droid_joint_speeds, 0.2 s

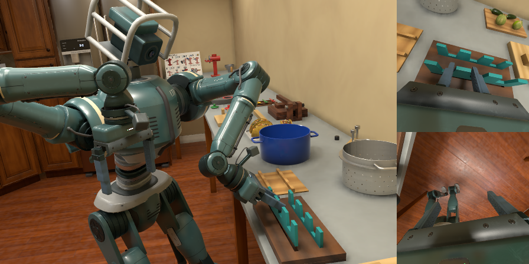R joints -8 120 28 124 -55 88 -137, 320 -302 258, 0 -1 -100, 0 -100 1, 110. L joints 107 -8 -126 95 -108 93 147, 481 40 73, 58 53 -62, 69 -72 3, 40. Torso joints 410. Base. Camera 860 -709 543, -61 73 -29, 78 62 -10

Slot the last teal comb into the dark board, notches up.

[0.00, 0.00, 0.00, 0.00, 0.00, 0.00, 0.00, 0.00, -0.04, -0.01, -0.03, -0.02, -0.03, -0.02, 0.01, 0.73, 0.000, 0.000, 0.000, 0.00]
